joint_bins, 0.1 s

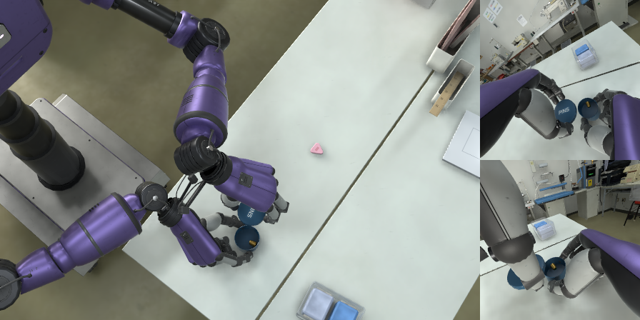R joints 62 5 -89 81 1 -71 145, 872 170 25, 45 58 -68, 79 -61 0, 46, tips 26 31 217, 26 129 219, 12 79 110, -18 76 98, -39 74 89. L joints 55 26 -51 100 18 -102 69, 851 246 128, 2 2 -100, -91 -42 -2, 80, tips 26 -24 218, 42 -131 220, 11 -130 219, -17 -72 106, -37 -70 96. Torso joints 411. Camera 1113 -90 1666, -24 27 -93, 78 63 -2

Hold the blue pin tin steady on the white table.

128 128 128 128 128 128 128 47 128 128 128 128 128 128 128 128 128 128 128 128 128 128 128 133 131 120 128 134 130 134 99 128 128 128 128 128 128 128 128 128 128 128 128 128 128 128 128
